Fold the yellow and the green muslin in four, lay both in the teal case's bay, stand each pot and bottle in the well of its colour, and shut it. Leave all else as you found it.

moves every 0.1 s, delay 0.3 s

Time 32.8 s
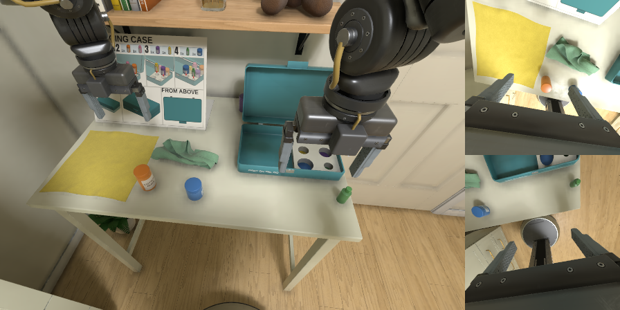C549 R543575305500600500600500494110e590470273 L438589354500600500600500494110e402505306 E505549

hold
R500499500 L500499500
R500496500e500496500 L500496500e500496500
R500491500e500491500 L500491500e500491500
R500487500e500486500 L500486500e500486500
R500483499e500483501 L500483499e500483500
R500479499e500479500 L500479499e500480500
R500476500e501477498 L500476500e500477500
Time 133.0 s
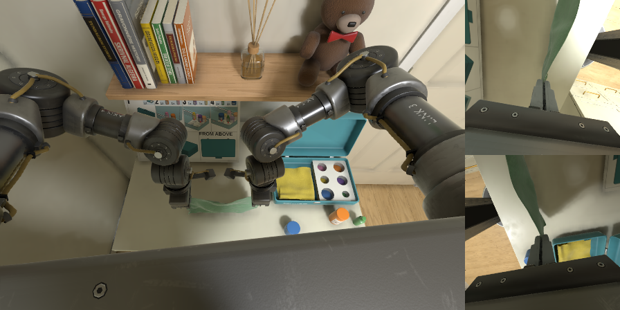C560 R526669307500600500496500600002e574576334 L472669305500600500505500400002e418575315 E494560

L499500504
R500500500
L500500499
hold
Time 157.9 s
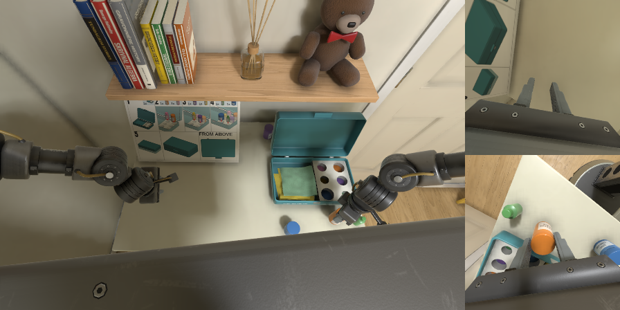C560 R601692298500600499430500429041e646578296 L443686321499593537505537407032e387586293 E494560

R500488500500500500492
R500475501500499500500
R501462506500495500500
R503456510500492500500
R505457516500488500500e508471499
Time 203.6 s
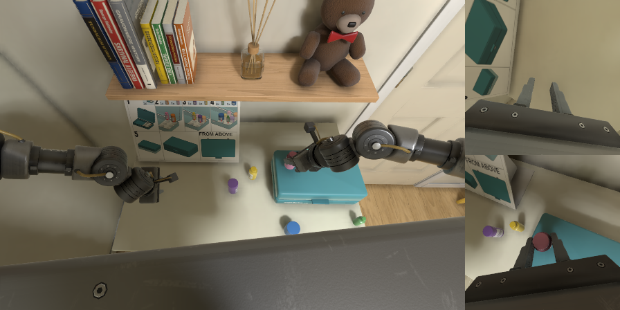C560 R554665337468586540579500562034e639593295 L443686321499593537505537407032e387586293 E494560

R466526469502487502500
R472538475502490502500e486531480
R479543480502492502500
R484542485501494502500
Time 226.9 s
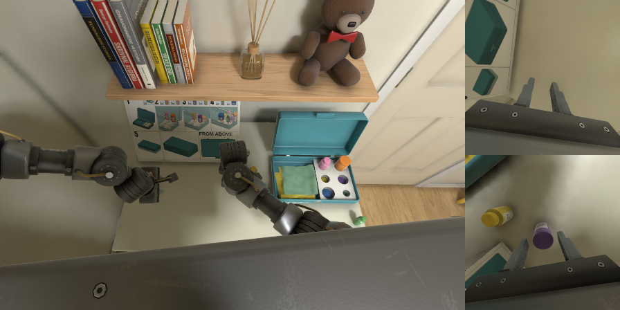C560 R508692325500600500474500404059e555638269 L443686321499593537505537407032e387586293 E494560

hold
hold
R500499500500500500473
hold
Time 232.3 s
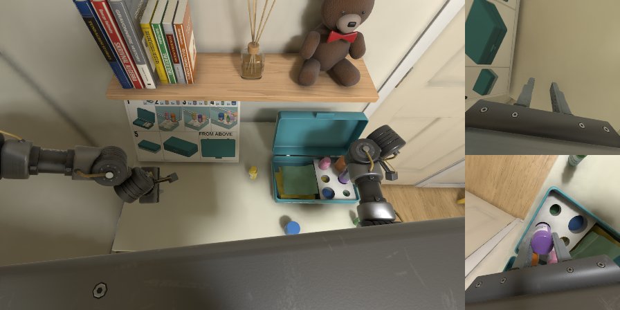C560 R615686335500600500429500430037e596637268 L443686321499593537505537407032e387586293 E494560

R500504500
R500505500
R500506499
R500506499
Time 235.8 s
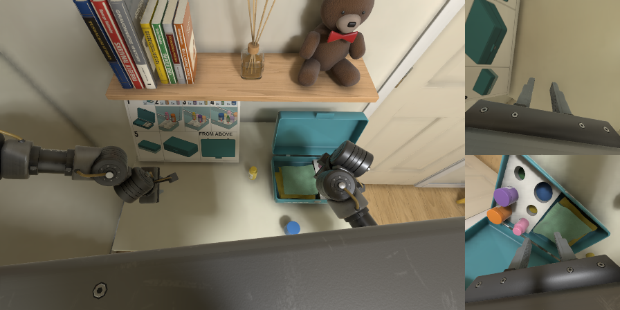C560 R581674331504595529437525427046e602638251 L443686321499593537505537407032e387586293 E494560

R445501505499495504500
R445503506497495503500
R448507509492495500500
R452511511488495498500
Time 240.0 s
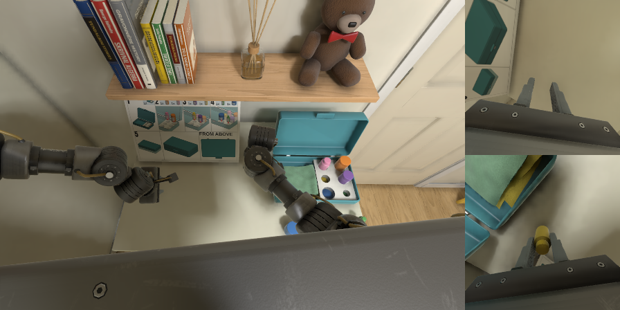C560 R528687339498600505449503414030e565638274 L443686320500593537505537407032e387586293 E494560

R546487491509500500500
R552493494505500497500
R553498496502501496500
R554500497501501495500
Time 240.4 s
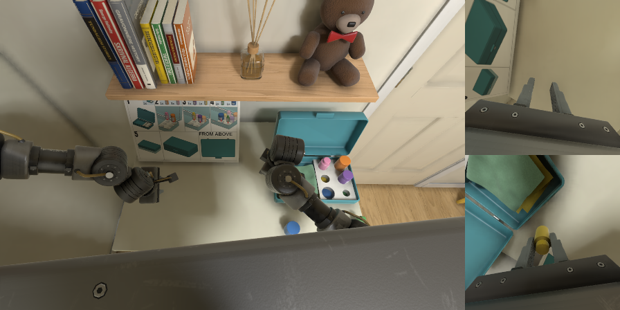C560 R540675334491596525449517416030e584640265 L443686321499593537505537407032e386586293 E494560

R555501497501501494500
R553501498499501495500e513498489
R554503499497501495500e508498495
R550508502492501497500e503498507
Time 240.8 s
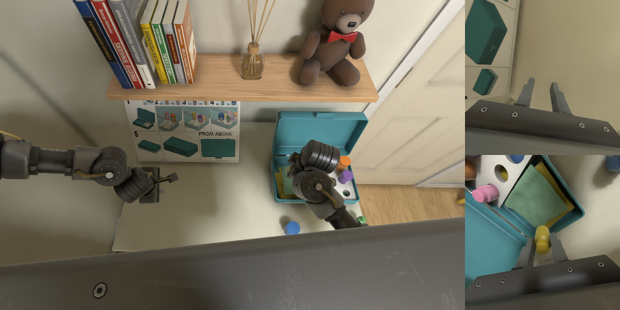C560 R563674332496595530449523417030e595640255 L443686321500593537505537407032e387586293 E494560

R544513505487500499500
R535515507484500501500
R526514507484500502500
R518510506488500502500
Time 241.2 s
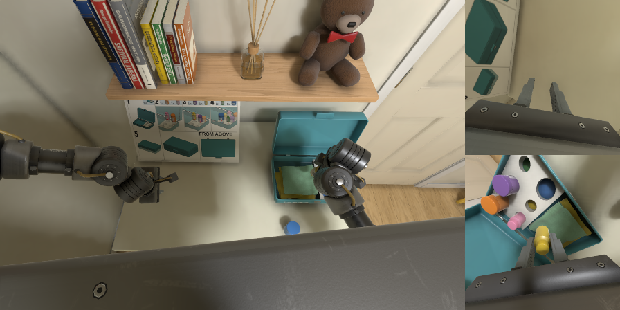C560 R585675332502597525450523417030e598639253 L443686321499593537505537407032e387586293 E494560

R512506504492500501500
R505502501496500500500
R502500500
hold
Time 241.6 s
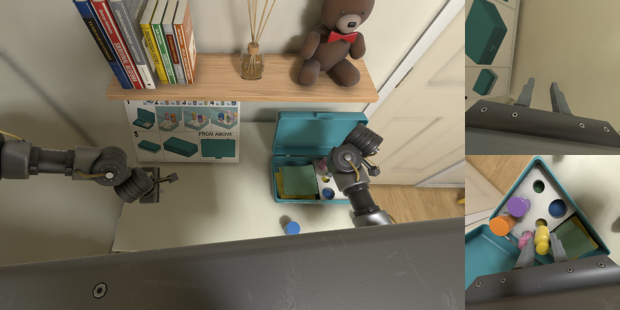C560 R597681335499600502450502414030e597637265 L443686320499593537505537407032e387586293 E494560

hold
hold
R499502499
R498504498
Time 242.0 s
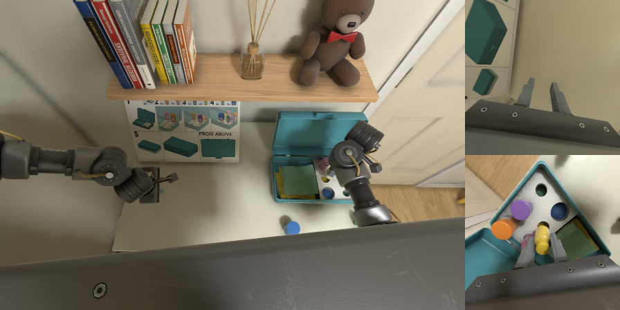C560 R598682336500600500450500414030e597637266 L443686321499593537505537407032e387586293 E494560

R499505498
R500505499
R500506500
R500506500
R500505500
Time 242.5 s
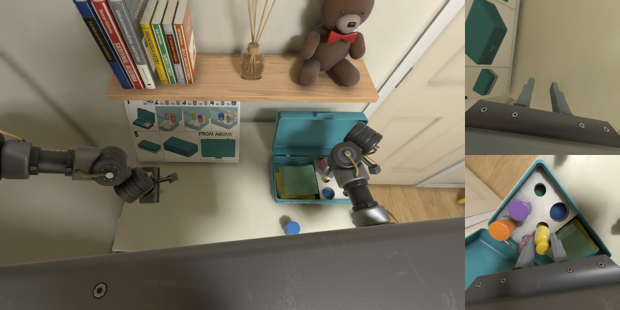C560 R598683335500600500450500414030e596638265 L443686321499593537505537407032e387586293 E494560

R500505500
R499506500
R500506500
R500504500
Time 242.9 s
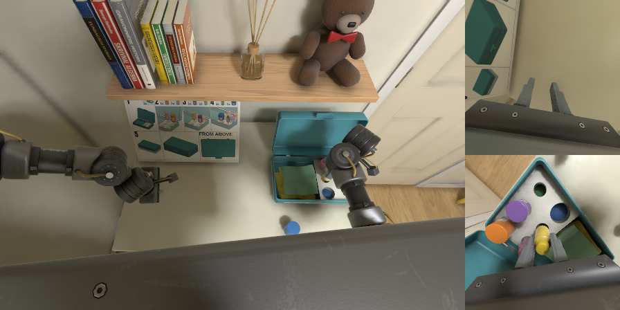C560 R598686335500600500450500414030e594638265 L443686321499593537505537407032e387586293 E494560

hold
R500502500
R500504500
R500505500
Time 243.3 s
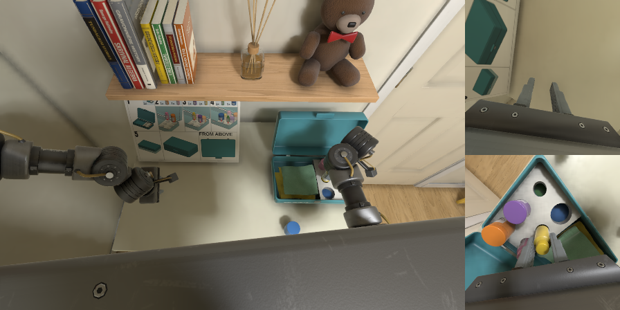C560 R598688335500600500450500414030e591639265 L443686321499593537505537407032e387586293 E494560

R500505500
R500505500
R500506500
R500506500
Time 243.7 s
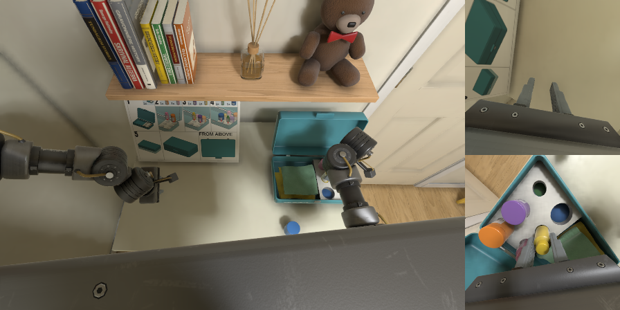C560 R598690335500600500450500414030e589639265 L443686321499593537505537407032e387586293 E494560

R500505500
R500505500
R500505500
R500503500
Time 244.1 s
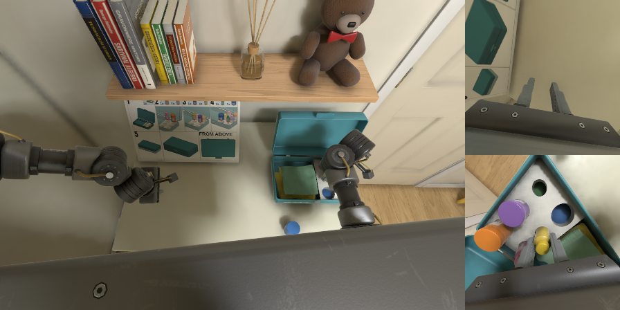C560 R598692335500600500450500414030e586640265 L443686321499593537505537407032e387586293 E494560

R500501500
hold
hold
R500501500500500500510
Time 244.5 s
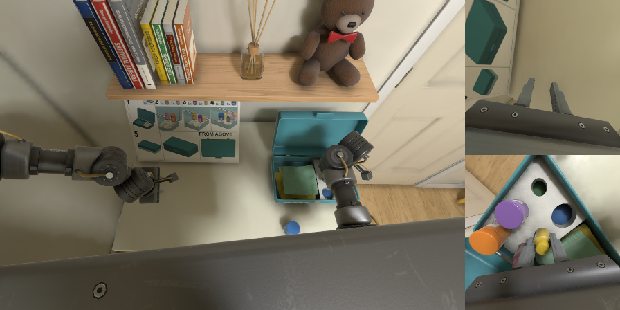C560 R598694335500600500450500414030e585640266 L443686321499593537505537407032e387586293 E494560

R500501500500500500509
hold
hold
hold
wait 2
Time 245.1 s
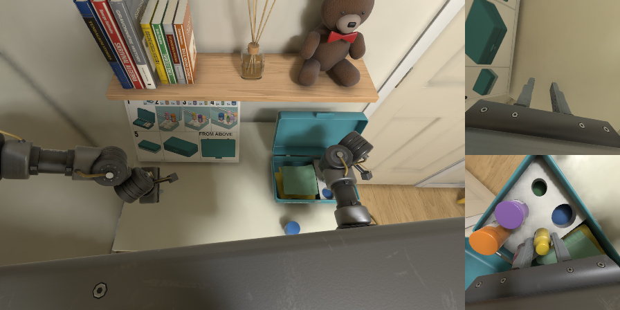C560 R598694335500600500450500414039e585640266 L443686321499593537505537407032e387586293 E494560

hold
R500486500
R502474498500501500500
R508470487500503500500
R513474474500505501500
R520485461500507501500
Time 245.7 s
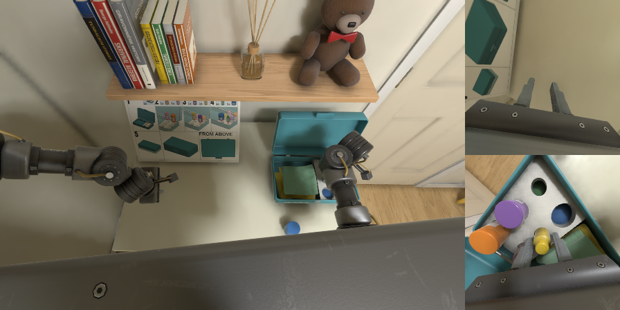C560 R598690335500600501450501414039e591639265 L443686321500593537505537407032e387586293 E494560

R524498453499508500500
R526504449499509500500
R526504450500509500500
R525504453500509500500e498500457
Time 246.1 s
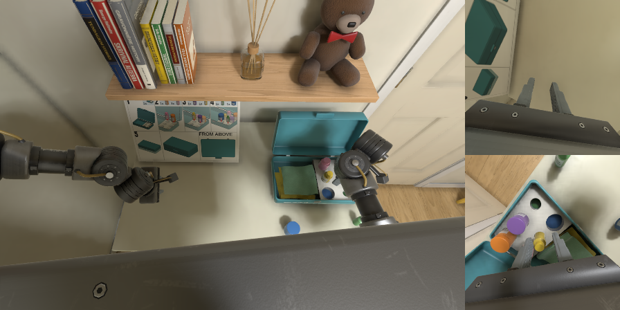C560 R603682326500600501444501417039e601638257 L443686321499593537505537407032e387586293 E494560

R523504456499508500500e493500462
R518504465499506500500e494499472
R512503476500504500500
R507501488
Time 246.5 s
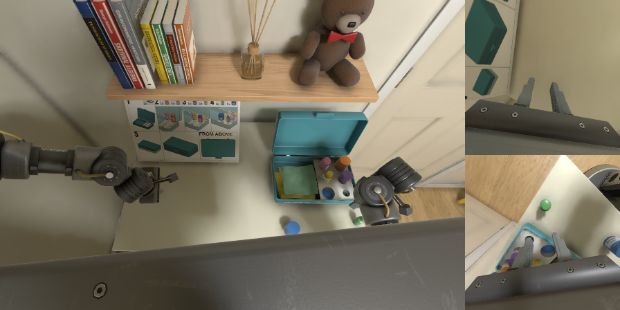C560 R615684303500600501433500426039e603638234 L443686321499593537505537407032e387586293 E494560

R502500496499501499500
hold
hold
R501509502500500500506
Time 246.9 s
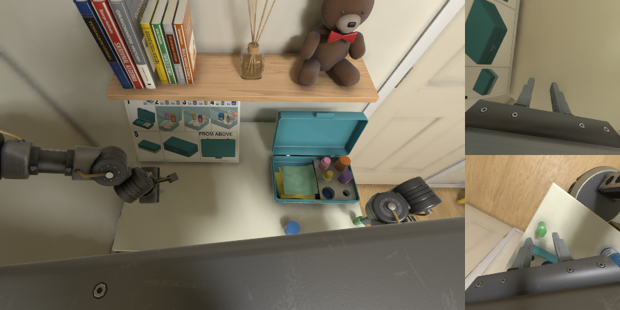C560 R620684295499600501429500429039e603637229 L443686321499593537505537407032e387586293 E494560

R502518503
R501523502
R500524501e463510513
R500521500500500500500e465509512
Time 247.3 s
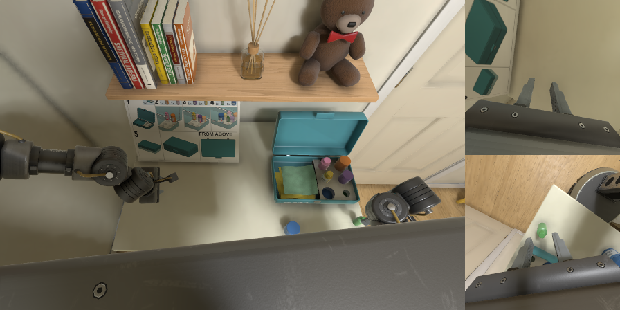C560 R620687295500600500429500430039e599639231 L443686321499593537505537407032e387586293 E494560

R499517499e474506512
R500510500e487503507
R500504500e495501503
hold
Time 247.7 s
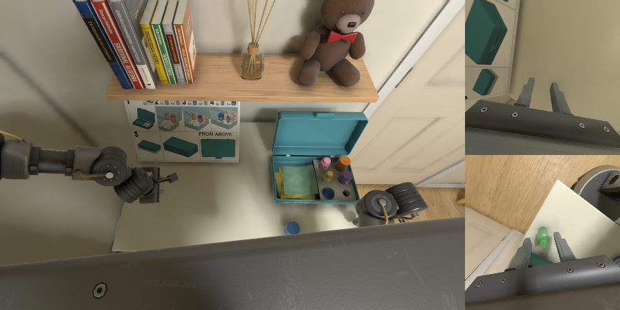C560 R621695295499600500429500430045e588642234 L443686321499593537505537407032e387586293 E494560

hold
R500500499500500500473
hold
hold
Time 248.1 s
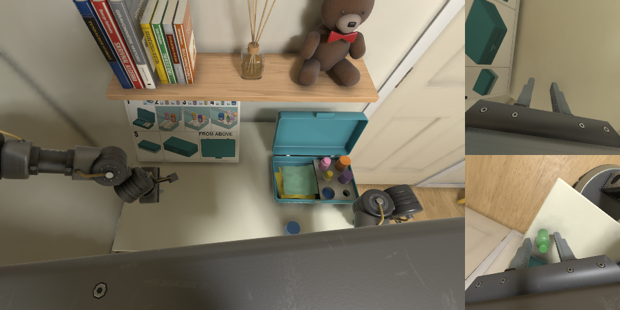C560 R620698295500600500429500430045e584642236 L443686321499593537505537407032e387586293 E494560

hold
hold
hold
R500500500500500500492
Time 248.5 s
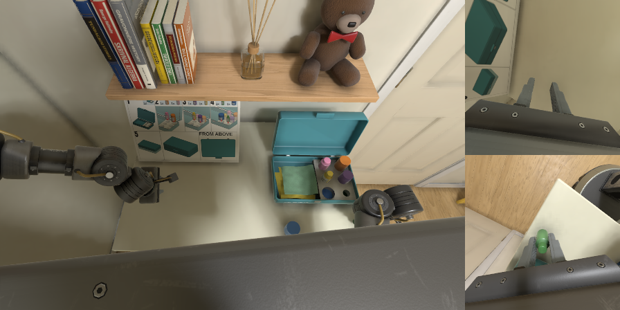C560 R621698295500600500429500430024e584642236 L443686321499593537505537407032e387586293 E494560

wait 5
R500489501
R500477502
R500467506500498500500
R497464513500496501500
R494476527500492501500
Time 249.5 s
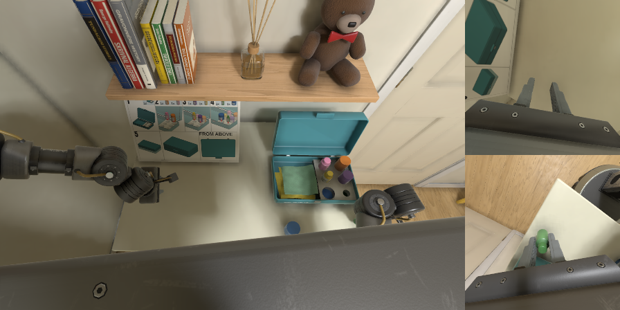C560 R621695296500600500429500430024e587642235 L443686321500593537505537407032e387586293 E494560

R491491541500488500500
R490500546500487500500
R490501541501488500500
R493501531501491500500
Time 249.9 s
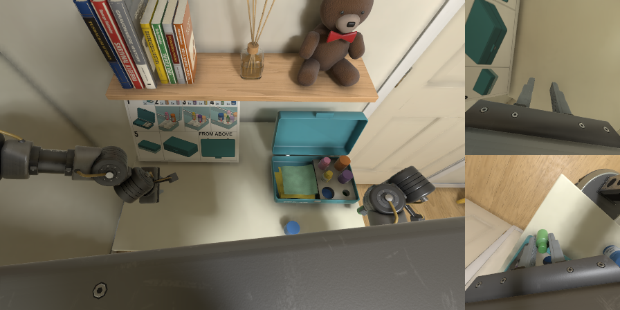C560 R618684304500600500435500424024e601638235 L442686321499593537505537407032e386586294 E494560

R496501520501494500500
R498500510500497500500
hold
hold
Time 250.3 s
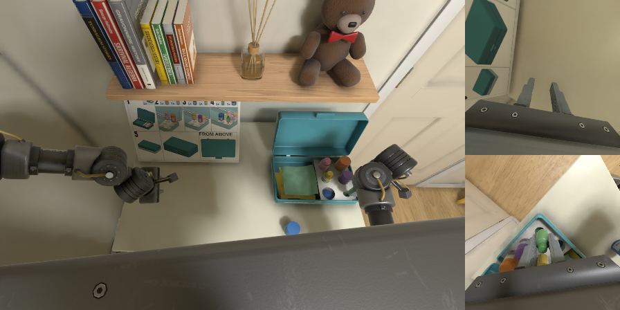C560 R615685320500600500448500414024e599639251 L443686321499593537505537407032e387586293 E494560

hold
R500501500
R501503500
R502505500
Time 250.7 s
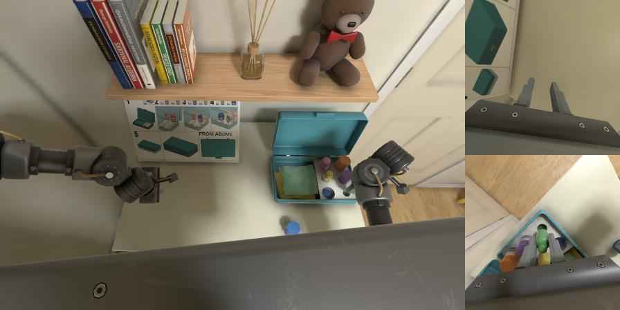C560 R615684321500600500449500414024e599639252 L443686321499593537505537407032e387586293 E494560

R501506500
R500506500
R500506500
R500505500
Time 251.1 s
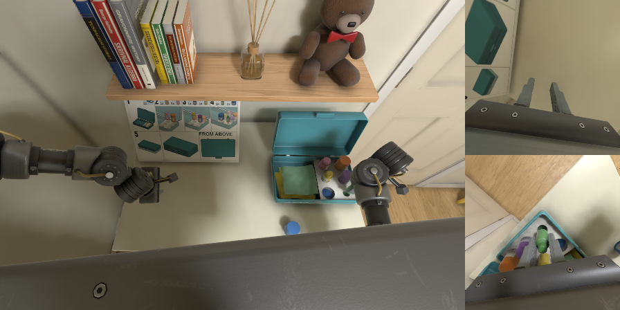C560 R615686321500600500449500414024e597640252 L443686321499593537505537407032e387586293 E494560

R500505500
R500505500
R500506500
R500505500
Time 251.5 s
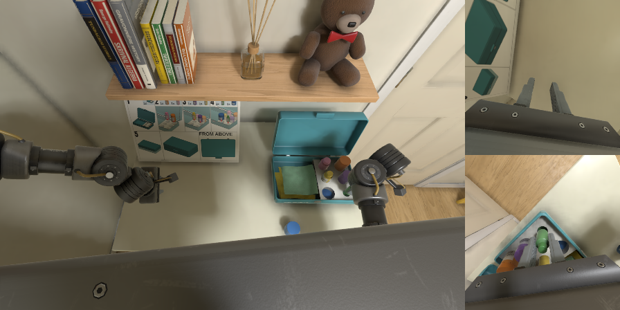C560 R615689321500600500449500414024e595640253 L443686321499593537505537407032e387586293 E494560

R500503500
R500502500
R500504500
R500505499
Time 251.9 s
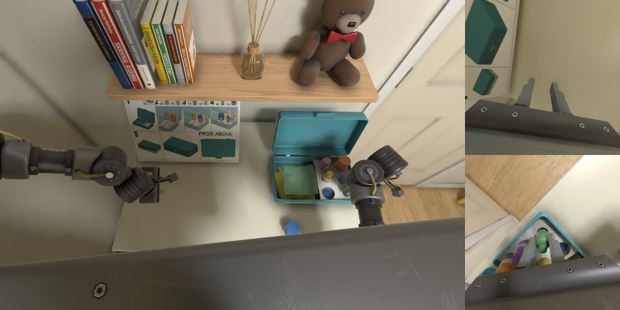C560 R615691321500600500449500414024e592641253 L443686321499593537505537407032e387586293 E494560

R500506499
R500505500
R500505500
R500505500
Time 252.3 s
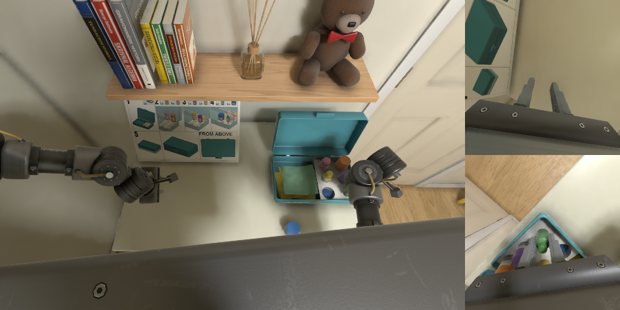C560 R615693321500600500449500414024e590641254 L443686321499593537505537407032e387586293 E494560

R500506500
R500506500
R500506500
R500504500
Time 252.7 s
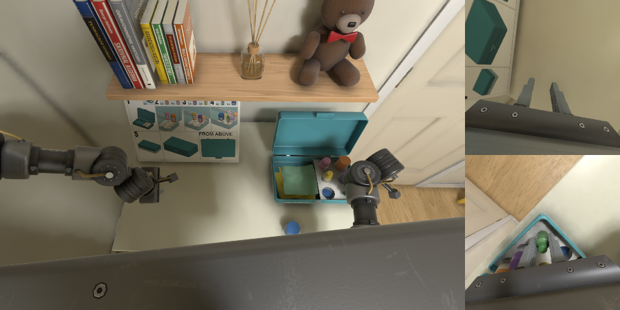C560 R615695321500600500449500414024e589641254 L443686321499593537505537407032e387586293 E494560

hold
hold
R500501500500500501510
R500501500500500501508
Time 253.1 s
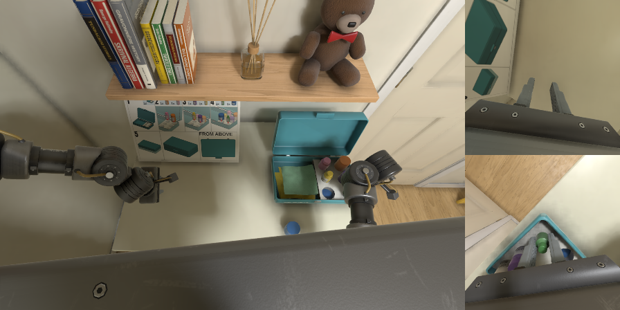C560 R615697321500600500449500414024e586641255 L443686321499593537505537407032e387586293 E494560

hold
hold
hold
hold
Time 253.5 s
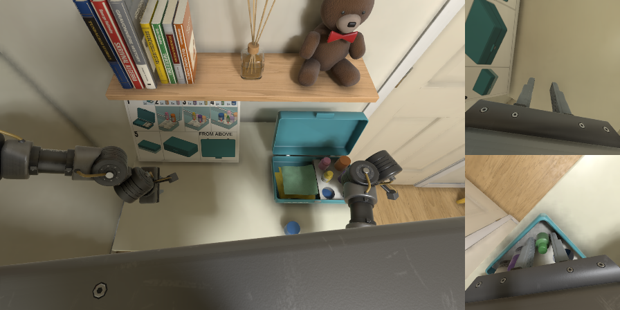C560 R615697321499600500449499414032e586641256 L443686321499593537505537407032e387586293 E494560

R500488500
R499475499
R492469494
R480472488
R467483480e521496473
R458495475500500500500
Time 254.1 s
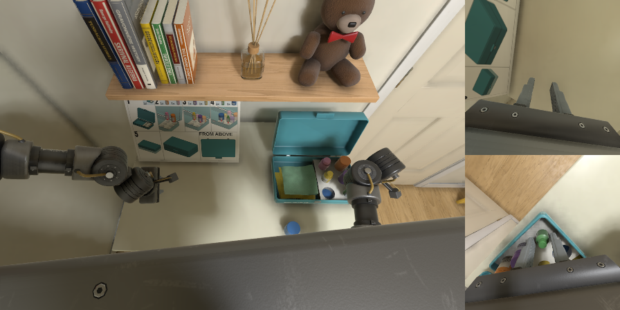C560 R615690320500600500449500414032e594640252 L443686321500593537505537407032e387586293 E494560

R453502472
R453503472
R454503473
R455503473
